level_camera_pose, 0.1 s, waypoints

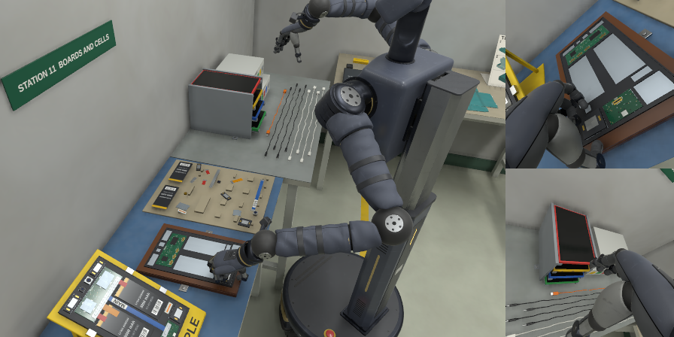R 156 529 1401, 0 100 0, -67 0 74, 96, tips 15 -12 123, 21 106 124, 4 106 125, -13 107 122, -28 104 102. L -31 933 693, 1 100 2, 97 0 -24, 35, tips 16 -13 113, 15 -82 115, 6 -43 74, -10 -40 65, -22 -40 59. Base. Camera 957, 3 61 79, 100 -5 0
R539632600500600500433500574096t500500500i500500500m500500500r500500500l500500500 L492733423501600502597500476035t500500500i500500500m500500500r500500500l500500500 B500500500

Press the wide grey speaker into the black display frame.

L497728422505600500597495476043t500506506i499495505m500499499r500501500l501501501
